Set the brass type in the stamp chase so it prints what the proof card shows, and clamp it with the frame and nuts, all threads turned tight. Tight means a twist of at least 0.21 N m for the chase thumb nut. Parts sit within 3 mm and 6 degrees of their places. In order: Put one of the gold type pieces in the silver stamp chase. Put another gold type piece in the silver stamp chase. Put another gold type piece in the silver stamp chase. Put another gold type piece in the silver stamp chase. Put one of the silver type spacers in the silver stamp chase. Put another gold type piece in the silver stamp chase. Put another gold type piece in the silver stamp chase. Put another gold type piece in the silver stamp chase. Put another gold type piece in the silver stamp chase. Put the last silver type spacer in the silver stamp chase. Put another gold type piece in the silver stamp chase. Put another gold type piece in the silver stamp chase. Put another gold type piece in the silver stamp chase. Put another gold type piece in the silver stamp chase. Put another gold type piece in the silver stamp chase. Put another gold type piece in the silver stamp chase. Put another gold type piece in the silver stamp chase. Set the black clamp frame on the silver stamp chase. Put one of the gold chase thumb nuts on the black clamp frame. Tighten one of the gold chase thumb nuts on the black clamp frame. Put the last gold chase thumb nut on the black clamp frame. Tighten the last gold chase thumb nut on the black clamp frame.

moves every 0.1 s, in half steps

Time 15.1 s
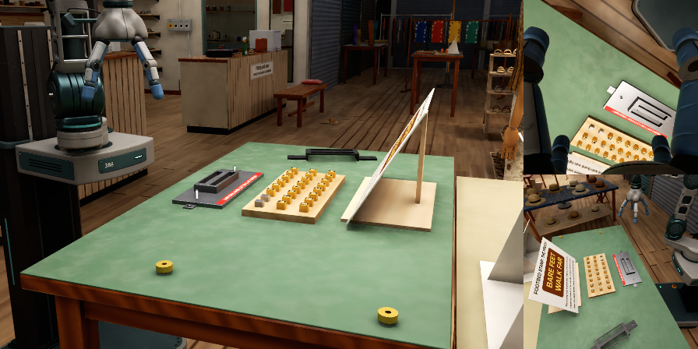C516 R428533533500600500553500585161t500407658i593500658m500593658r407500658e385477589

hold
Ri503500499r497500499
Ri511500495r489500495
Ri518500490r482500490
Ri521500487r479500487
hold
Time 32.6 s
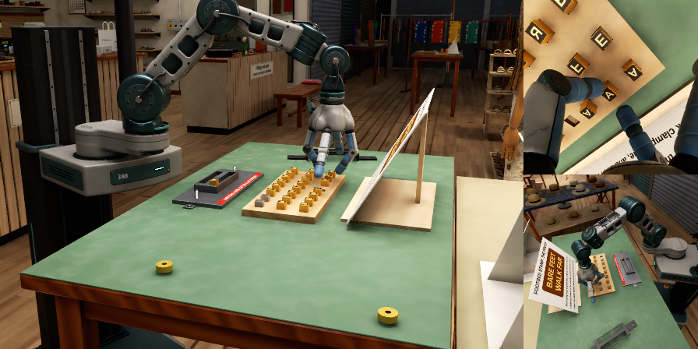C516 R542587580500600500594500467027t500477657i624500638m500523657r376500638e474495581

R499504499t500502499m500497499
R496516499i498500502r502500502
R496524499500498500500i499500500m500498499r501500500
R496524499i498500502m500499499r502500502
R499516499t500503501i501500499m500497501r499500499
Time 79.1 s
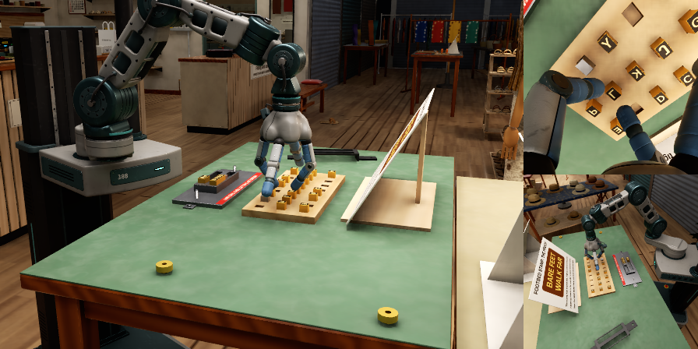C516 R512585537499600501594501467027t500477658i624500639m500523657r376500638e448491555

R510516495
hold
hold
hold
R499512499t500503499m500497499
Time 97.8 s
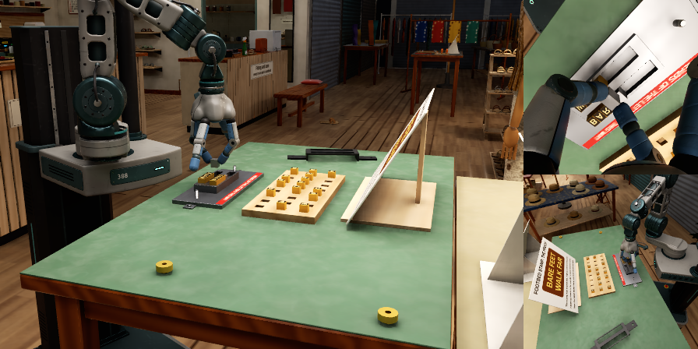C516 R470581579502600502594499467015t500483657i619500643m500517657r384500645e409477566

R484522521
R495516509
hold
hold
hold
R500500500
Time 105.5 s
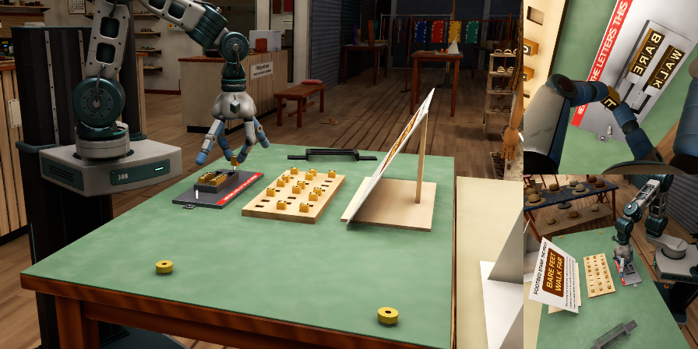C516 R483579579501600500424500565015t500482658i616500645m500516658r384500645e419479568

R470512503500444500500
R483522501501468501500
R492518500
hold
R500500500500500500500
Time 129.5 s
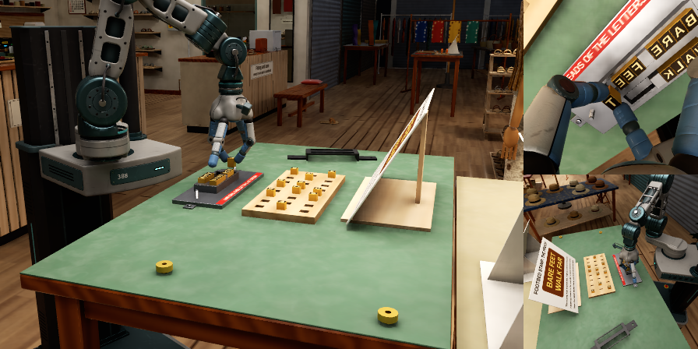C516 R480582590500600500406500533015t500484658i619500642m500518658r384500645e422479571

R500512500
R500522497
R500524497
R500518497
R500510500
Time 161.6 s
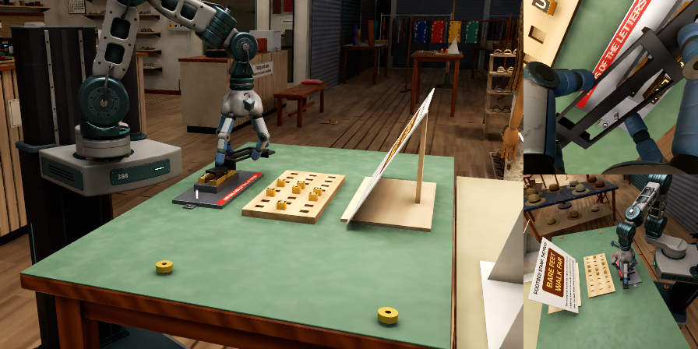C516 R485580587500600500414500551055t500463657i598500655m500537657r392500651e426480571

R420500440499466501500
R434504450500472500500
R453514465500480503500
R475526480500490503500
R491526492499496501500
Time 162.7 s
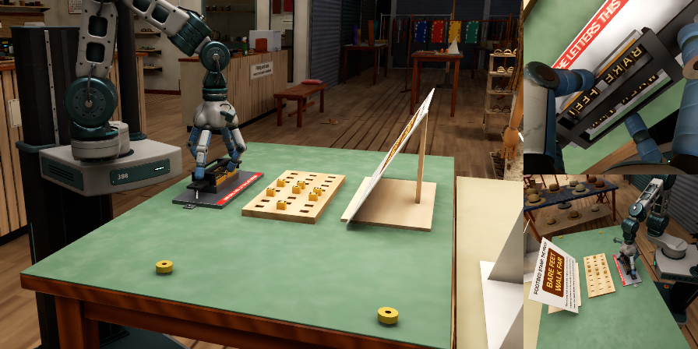C516 R471584577500600500406500533055t500463657i598500655m500537657r392500651e413478566

R503508500498500496500
R500510500
R499510501500502497500
R500510500
R500510500
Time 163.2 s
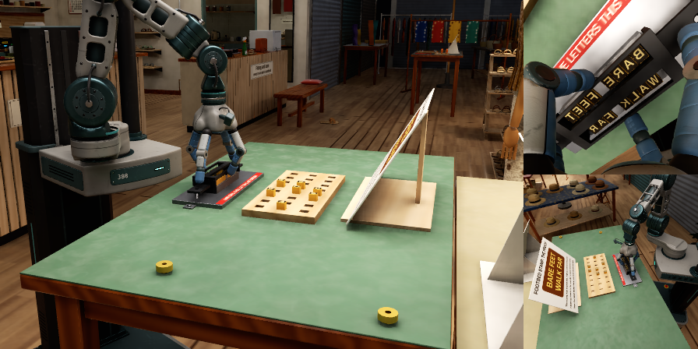C516 R472587577503600500406503534055t500463657i598500655m500537657r392500651e414478567

R500512500
R500512500
R500510500
R500510500
R500508500
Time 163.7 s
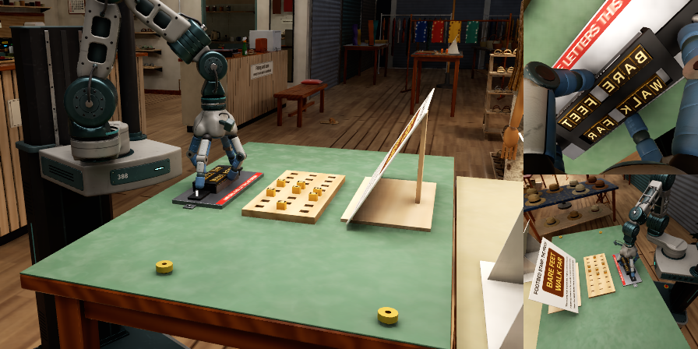C516 R472590577503600500406503534055t500463657i598500655m500537657r392500651e416479567

R500504500
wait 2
Rt500504499m500493498
Rt500501500m500499500
Rt500498500m500502500
Rt500496500m500504500
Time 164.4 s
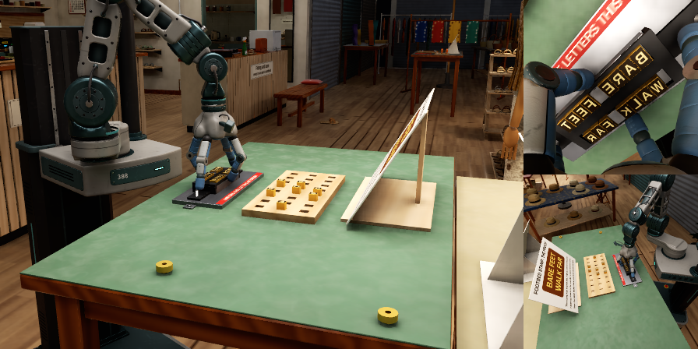C516 R472591577503600500406502534057t500462658i598500655m500538658r392500651e416479567

Rt500493500i506500497m500506500r496500497
Ri513500493m500506500r493500495
Rt500497500i520500488m500504500r490500492
Rm500501500r489500491
R500494500t500499500i511500492m500501500r493500494
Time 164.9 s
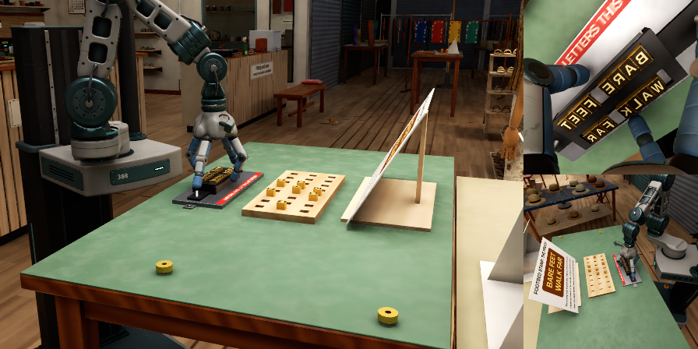C516 R472591577503600500406503534070t500456658i615500646m500544658r382500644e416479567

R500482500i509500493r494500495
R500468500
R500456500
R500456500i502500498r499500499
R500464500
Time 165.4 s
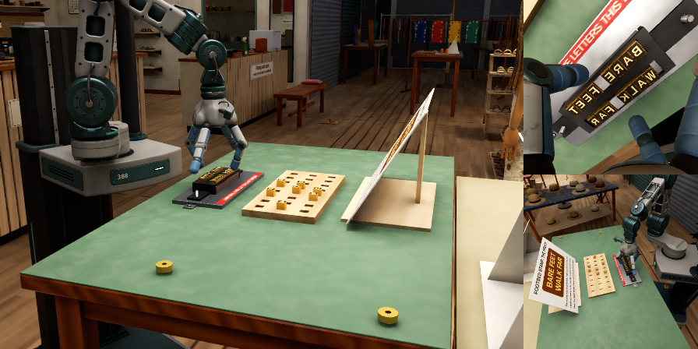C516 R472582577503600500406503534071t500455658i624500639m500545658r376500639e410478566

R500476500
R500488500
hold
hold
Rm500501500
Rt500494502i497500503m500507502r503500503
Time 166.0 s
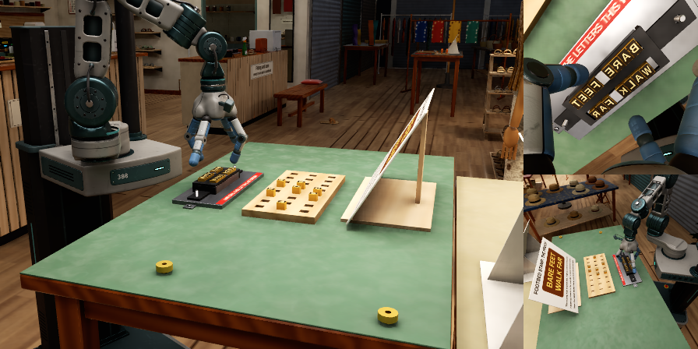C516 R472579577503600500406503534071t500455658i624500638m500545658r376500638e409477566

Rt500479504i488500510m500521504r512500510
Rt500466502i477500515m500537502r523500515
Rt500461498i473500516m500541498r526500516
Rt500471496i479500511m500531496r520500511
hold
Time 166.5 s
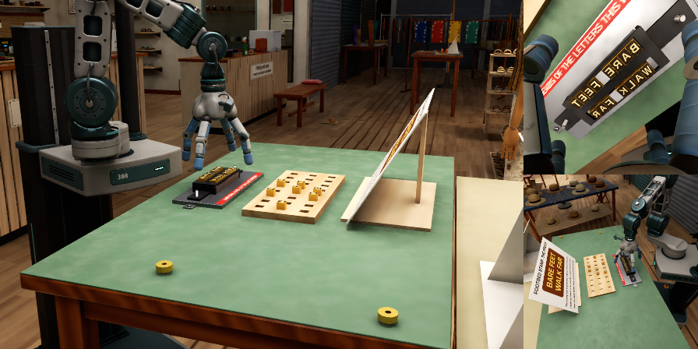C516 R472579577503600500406503534156t500412659i598500655m500587659r401500655e409477566

Rr505500502
Rm500502499
R500500497t500504499i494500500m500496499r506500500
R499500486500504500500t500512500i487500500m500488500r512500500
R497500468500510500500t500512500i488500500m500488500r512500500
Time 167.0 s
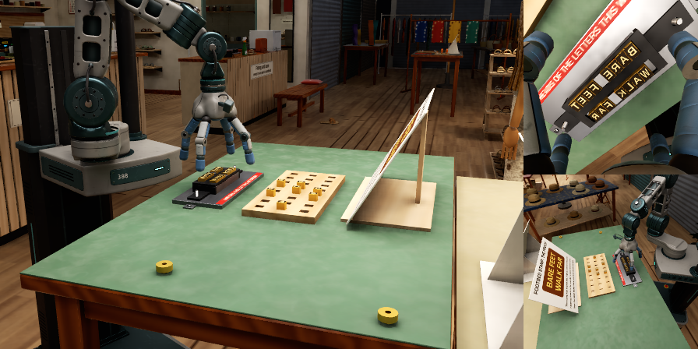C516 R472579575503600500407503536153t500415658i586500658m500586658r414500658e409477566

R493500442500518500500t500512500i488500500m500489500r511500500
R491500421501526501500t500511500i489500500m500489500r511500500
R490500404501532501500t500511500i488500500m500489500r511500500
R490502390500536500500t500511500i489500500m500489500r511500500
R488502386500538500500t500511500i489500500m500489500r511500500
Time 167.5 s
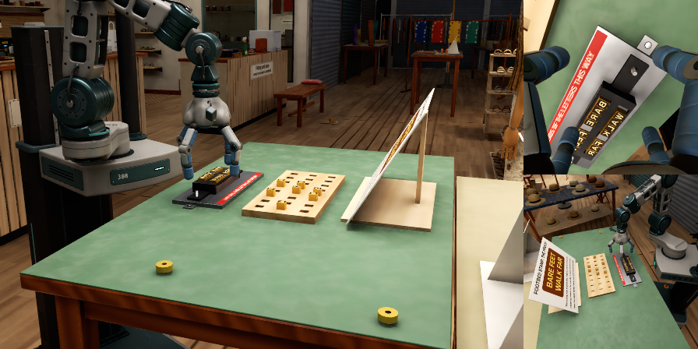C516 R469579552502600500419501559119t500432658i569500658m500570658r430500658e406478563

R488500386500538500500t500511500i489500500m500489500r511500500
R487500387499538501500t500511500i489500500m500489500r511500500e504512469
R487502387499538501500t500512500i488500500m500489500r511500500
R487502387500538500500t500512500i488500500m500489500r511500500
R491500386500538500500t500512500i488500500m500488500r511500500
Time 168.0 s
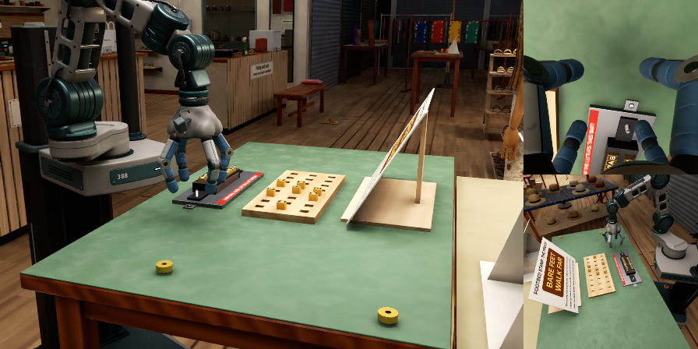C516 R465580522501600501445500583085t500450658i553500658m500554658r446500658e409481554

R491500386497538500500t500512500i488500500m500488500r512500500
R487500387497538500500t500513500i488500500m500488500r512500500
R487502387500536500500t500513500i487500500m500487500r513500500
R488502386500536500500t500506500i487500500m500487500r513500500
R489502384497538500500t500506500i494500500m500489500r512500500
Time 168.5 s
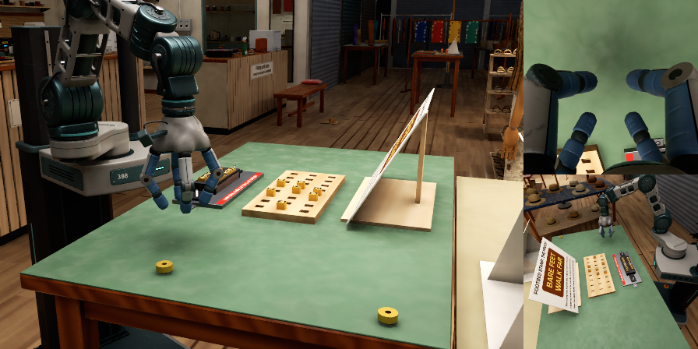C516 R462580491501600501476499597051t500466658i535500658m500536658r463500658e414486540

R489500387497538500500i494500500r506500500
R490500390499536501500t500503499i497500499m500497499r503500499
R490502393499536501500t500501500i497500500m500498500r502500500
R492504408497532500500
R493508425497526500500i499500500m500499500r501500500
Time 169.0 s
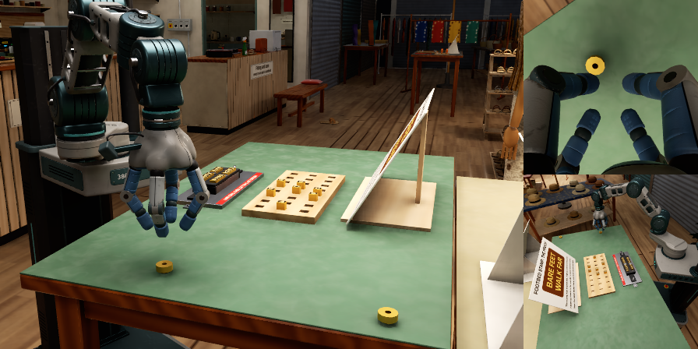C516 R459580464500600501507499600042t500469658i531500658m500531658r469500658e420497524

R495522449497516500500
R499538469499510499500
R501540487
R500534497
R501520501
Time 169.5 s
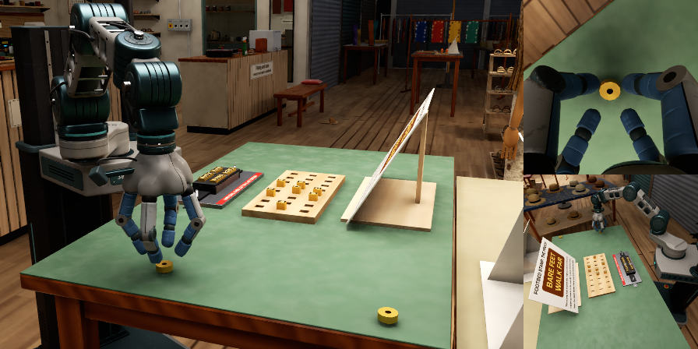C516 R458589459500600500514500599042t500469658i530500658m500530658r469500658e422504518

hold
hold
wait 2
R497500500
hold
hold
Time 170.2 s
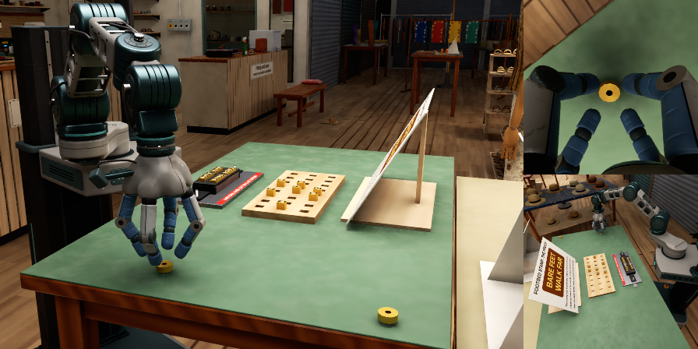C516 R458589459500600500514500599042t500469658i530500658m500530658r469500658e422504518

hold
R503514500t500502500i499500500m500499500r502500500
R506528500
R506532500
R501526501t500506500i495500500m500495500r505500500
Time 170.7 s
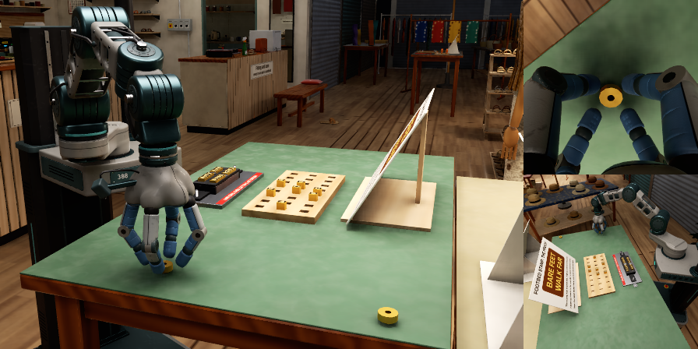C516 R459594458500600500514500599039t500471658i530500657m500530658r471500658e423505517

R500514503m500495500r505500500
R500504500499500501500t500506500i495500500m500495500r505500500
R500500500t500506500i495500500m500495500r505500500
Rt500506500i495500500m500495500r505500500
Rt500506500i495500500m500495500r505500500
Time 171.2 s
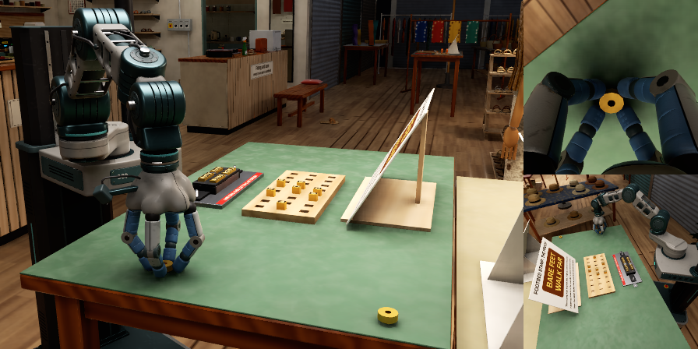C516 R459596459500600499514501599025t500480658i523500658m500523658r478500658e424506517

Rt500501499i495500500m500499500r506500500
Rt500504498i497500498m500496498r503500498
Rt500507497i493500496m500491496r508500496
Rt500510496i488500494m500486494r512500494
R500498500m500486494r513500494
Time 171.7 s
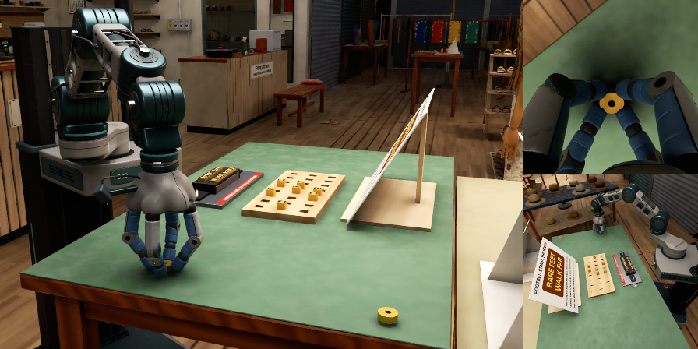C516 R459596459500600500514500599022t500481658i521500657m500522658r480500658e424506517

R501482499r512500494
R501464499t500509496
R500452500
R500448503
R502446515500494500500
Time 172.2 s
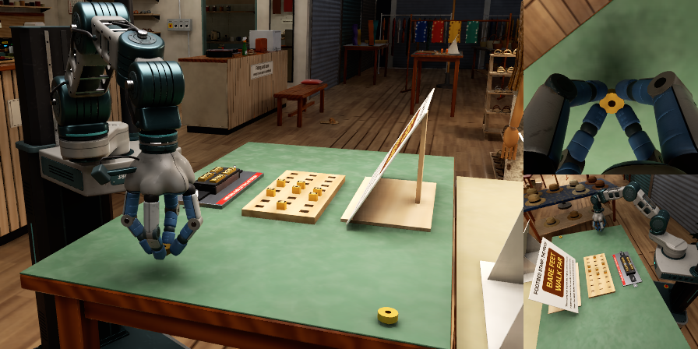C516 R459587459500600499514501599021t500482658i521500657m500522658r480500657e423503519

R503450532500488500500
R500470557501480501500
R502488575501472501500
R503498595503466500500
R503498609501460499500e464460560
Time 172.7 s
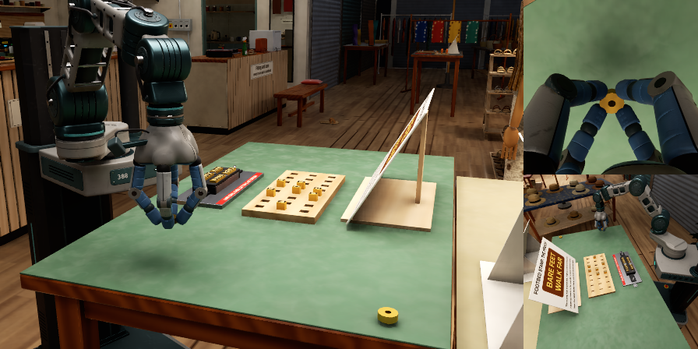C516 R460580475500600500493500600021t500482658i521500657m500522658r480500657e419492530

R501498617500458500500
R501500617501456501500
R504500617501456501500
R504500617503456500500
R501498617503456500500
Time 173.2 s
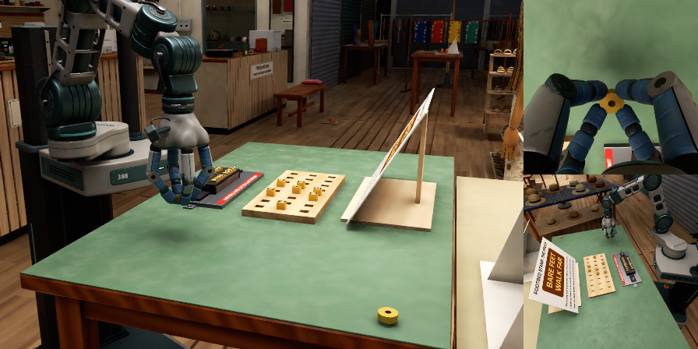C516 R460580506500600499455501589021t500482658i521500657m500522658r480500657e410483547

R504498617501456501500
R504500617501458501500
R505500616503458500500
R503500609503460500500
R504502599501464501500
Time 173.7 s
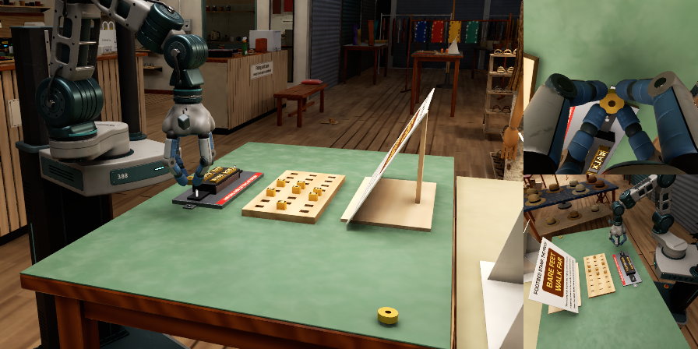C516 R461580536500600499425501566021t500482658i521500657m500522658r480500657e403479559

R502510581501470501500
R501520561501478501500
R501528534503488500500
R501528514503494500500
R500518503
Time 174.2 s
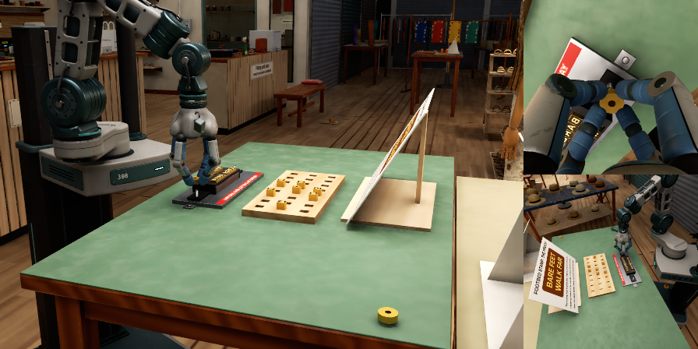C516 R462585550500600500414500551021t500482658i521500657m500522658r480500657e404478561

hold
hold
hold
R501502499
R504506498
R504510498
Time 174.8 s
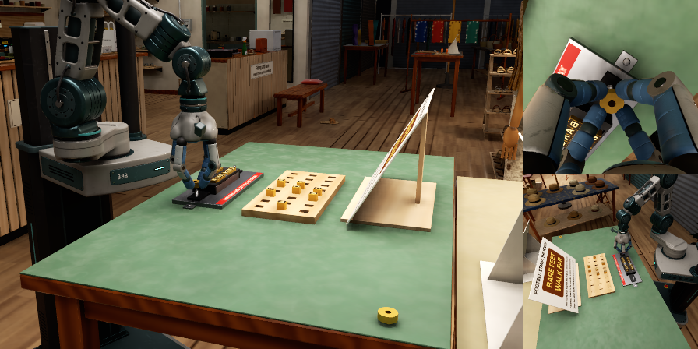C516 R462587549500600500414500551021t500482658i521500657m500522658r480500657e405478561

R504510498
R501510499
R500510500
R500512500
R500512500
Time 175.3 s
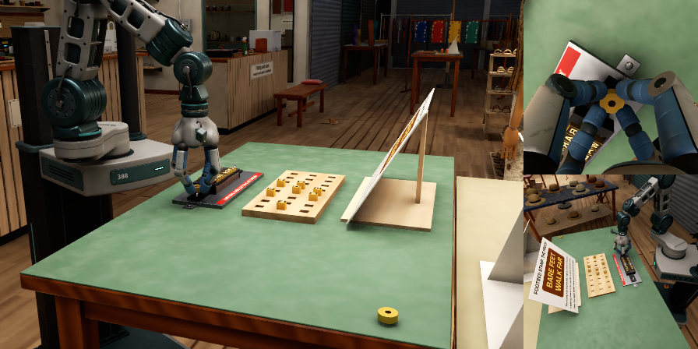C516 R462590549500600500414500551021t500482658i521500657m500522658r480500657e408479560

R500510500
hold
R500500500
hold
hold
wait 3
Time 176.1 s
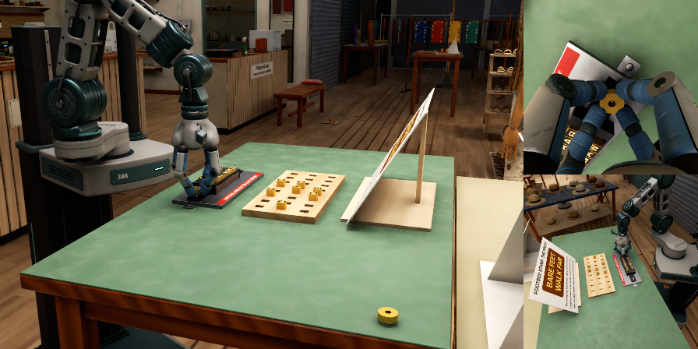C516 R462591549500600500414500551021t500482658i521500657m500522658r480500657e408479560

R500500500500540500500t500510495i487501494m501484492r512501494
R497500500500580500500i486501493m501483491r514501493
R497500500500606500500i486501493m501483491r514501493
R499500501500616500500t500511495i486501493m501483492r514501493
R499500501500620500500i486501493m501484492r514501493
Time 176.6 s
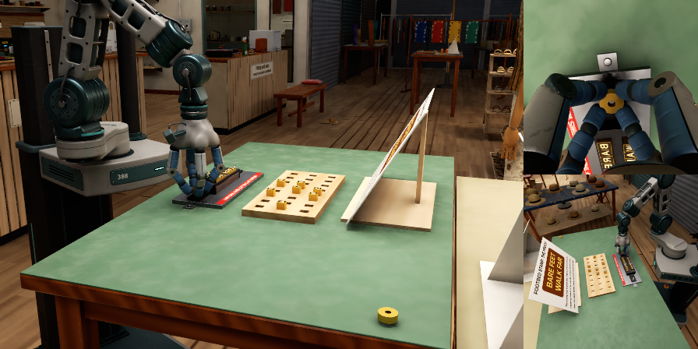C516 R462591549500600500478500598021t500482658i520500657m500521657r480500657e408479561

R499500501500622500500i486501493m501484492r514501493
R500500503500622500500
R500500503500622500500
R501500501500622500500
R501500501500622500500
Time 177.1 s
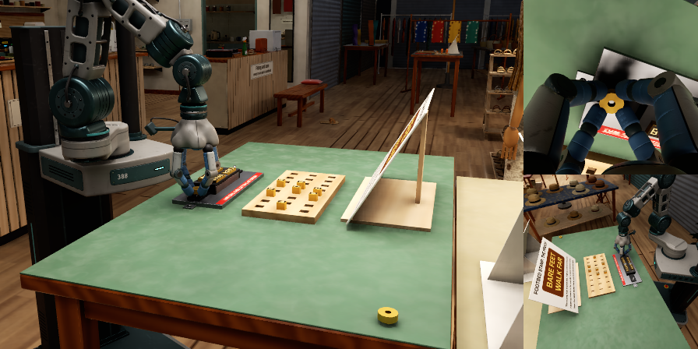C516 R462591549500600499578501563021t500482658i520500657m500521657r480500657e409478561

R501500501501622499500
R501500501501622499500
R503500500501622499500
R503500500500622500500e501502496
R503500500500622500500
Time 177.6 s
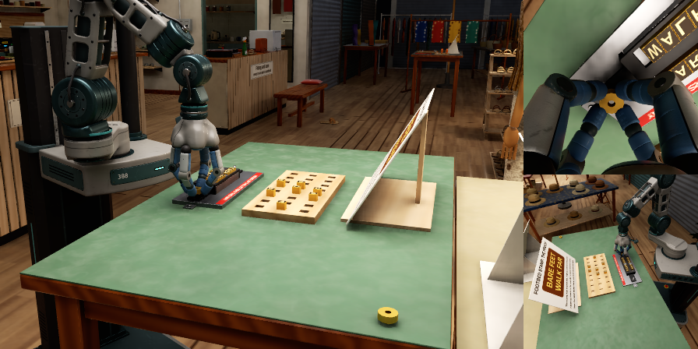C516 R462591550499600499591500458021t500482658i520500657m500521657r480500657e409478561

R501500499500622497500
R501500499501622499500
R503500497500622500500
R503500497500622500500
R501500499499622499500e496502499
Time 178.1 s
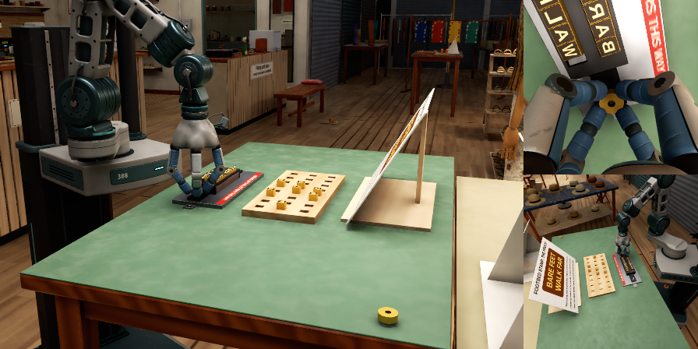C516 R462591550499600500503500400021t500482658i520500657m500521657r480500657e410478562

R500500497499622499500
R500500497499622499500
R500500497500622500500
R500500497500622500500e497502497
R499500499500614500500
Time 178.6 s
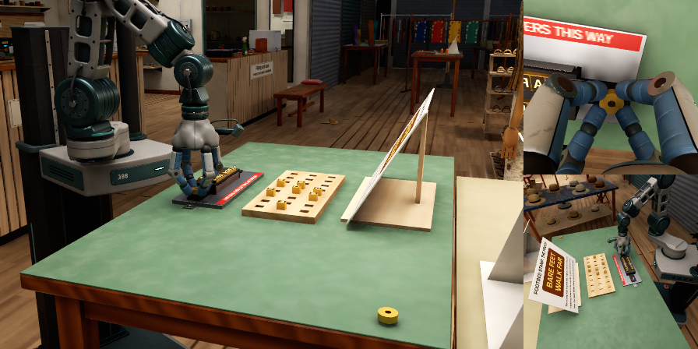C516 R462591550500600500412500453021t500482658i520500657m500521657r480500657e410478562

R499500499499598499500t500508496i490501495m501488494r511501495
R499500499500560500500t500503499i497500499m500496499r504500499
R499500499500526500500t500499500i501500500m500501500r499500500
Rt500497500i503500500m500503500r497500500
Rt500495500i505500500m500505500r495500500
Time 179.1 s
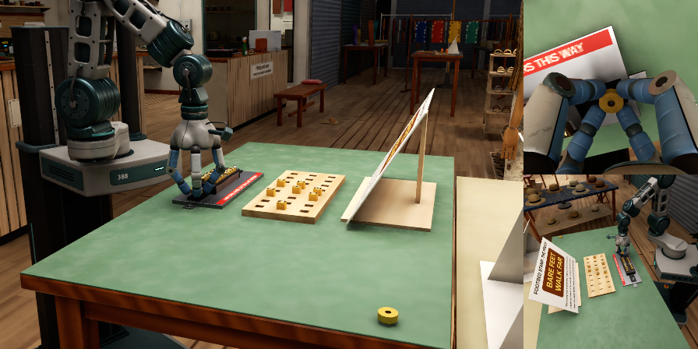C516 R462591549500600500401500489026t500479658i522500657m500523658r478500658e409478562

hold
Rt500496500i501500500m500501500r498500500
hold
R500496500500478500500i499500500
R500490500500440500500i500500501
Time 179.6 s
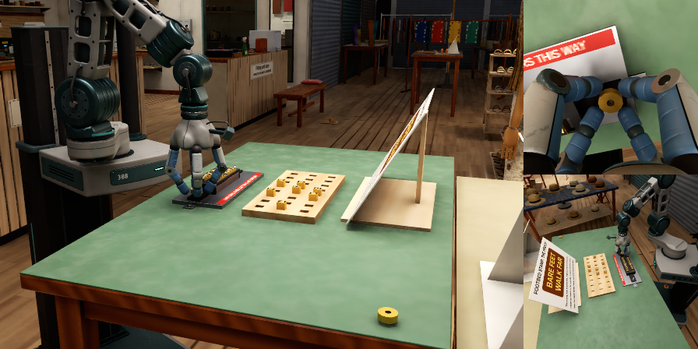C516 R462590549500600500403500477032t500474658i525500657m500525658r475500658e409478562

R500490500500408500500
R500492500500390500500i501500500
R500496500499382501500
R500498500500378500500
R500500500500378500500
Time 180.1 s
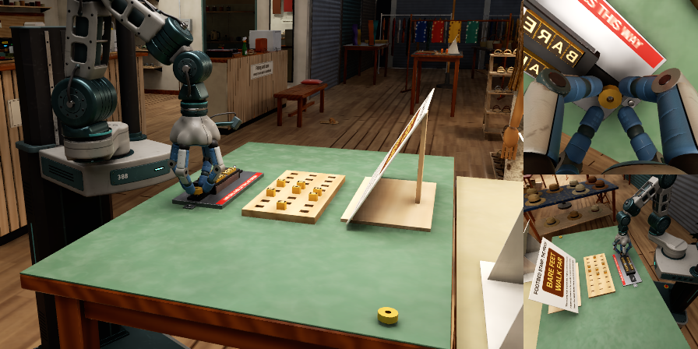C516 R462589549500600500469500405032t500474658i525500657m500525658r475500658e408478562

R500500500500378500500
R500500500500380500500
R500500500501380501500
R500498500499378501500
R500498500500378500500
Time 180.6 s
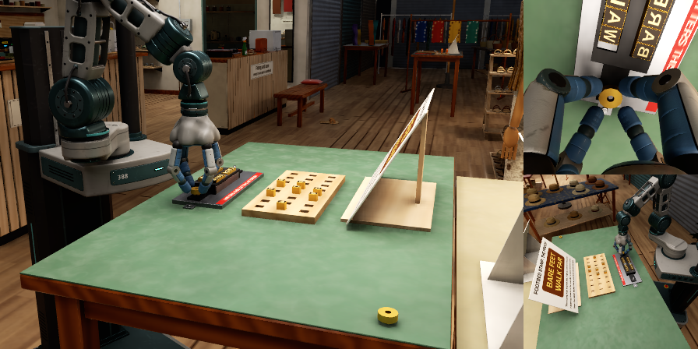C516 R462589549500600500572500430032t500474658i526500657m500525658r475500658e407478561

R500500500500378500500
R500500500500378500500
R500500500499380501500
R500500500499380501500
R500500500500378500500
